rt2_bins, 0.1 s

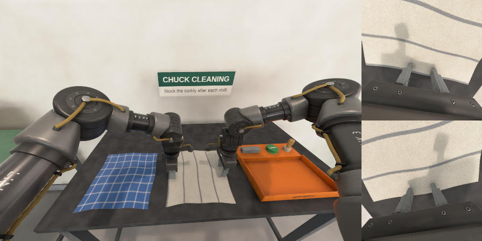R 463 -291 18, 0 0 -100, 99 -16 0, 46. L 500 -51 17, -1 1 -100, -99 16 1, 46. Base. Camera 139 -18 542, 83 -16 -54, -20 -98 0

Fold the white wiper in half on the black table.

0 128 128 127 128 128 128 149 128 128 127 128 127 128 149 128 128 128
